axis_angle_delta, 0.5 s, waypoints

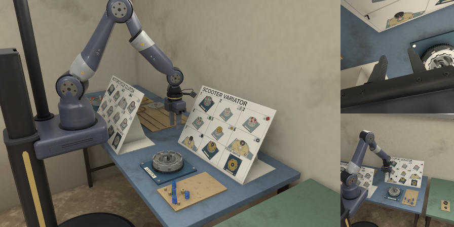R 440 -190 125, -1 0 -100, 0 -100 0, 46. Base. Camera -159 -1182 639, 47 80 -37, 86 -51 -2

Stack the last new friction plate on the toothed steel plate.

position: 7.1 15.0 0.1; rotation: 0.77 -0.62 0.17 0.3
base: 0.0 0.0 0.0
